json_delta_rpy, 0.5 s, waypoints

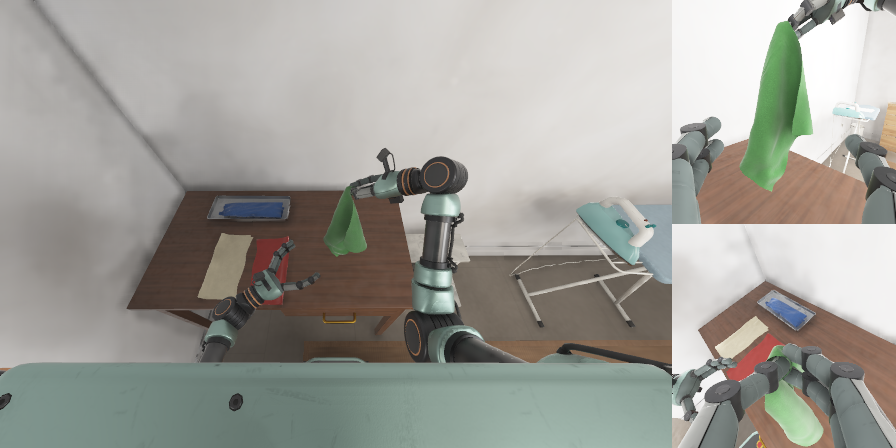R 548 -54 1247, 42 68 -60, 75 -63 -20, 0, tips 0 -3 145, 12 7 148, -12 6 146. L 420 101 1079, 63 -77 9, -77 -64 0, 117, tips 0 68 146, 12 -66 147, -12 -66 147. Base. Head 0 55. Camera 124 -5 1693, 57 0 -82, 0 -100 0

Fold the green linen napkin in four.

{"right": {"position": {"x": -0.5, "y": -0.9, "z": -0.6}, "thumb": {"thumb_x": 0.0, "thumb_y": 12.2, "thumb_z": -5.9}, "index": {"index_x": 0.0, "index_y": -12.8, "index_z": -5.7}, "middle": {"middle_x": 0.0, "middle_y": -9.0, "middle_z": -4.2}}, "left": {"position": {"x": 8.6, "y": -10.7, "z": -3.1}, "rotation": {"roll": 1.0, "pitch": 0.2, "yaw": -2.8}, "grip": 0.66, "thumb": {"thumb_x": 0.0, "thumb_y": -14.4, "thumb_z": -0.4}, "index": {"index_x": 0.0, "index_y": 21.7, "index_z": -0.5}, "middle": {"middle_x": 0.0, "middle_y": 22.0, "middle_z": -0.5}}, "base": {"forward": 0.3, "left": 0.0, "turn_left": 0.0}, "head": {"pan": 0.1, "tilt": 0.0}}
